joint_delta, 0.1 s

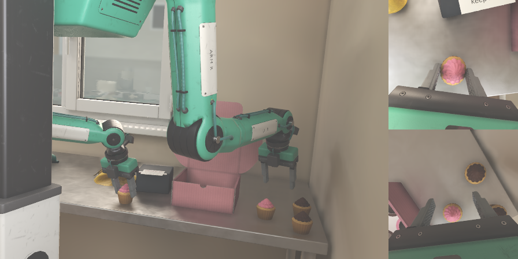R joints 7 0 16 88 0 -76 -5, 566 -370 889, 32 -6 -95, -19 -98 0, 77. L joints -5 15 -43 97 -7 -67 45, 385 81 817, 35 -3 -94, -5 -100 1, 51. Torso joints 907. Base. Camera -540 -558 1187, 91 40 -14, 41 -91 7

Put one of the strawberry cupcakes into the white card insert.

R531527532445507523516500 L500500500499500500500498 B500500500
